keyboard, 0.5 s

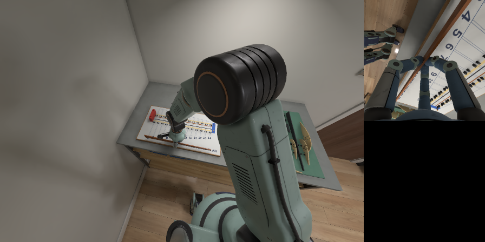R -28 679 290, -3 100 -4, 21 5 98, 0, tips 0 -11 146, 6 4 145, -5 4 145. Base. Camera 737, 0 84 54, 100 0 0

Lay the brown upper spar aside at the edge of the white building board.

> a3 f17 w1 l1 z2
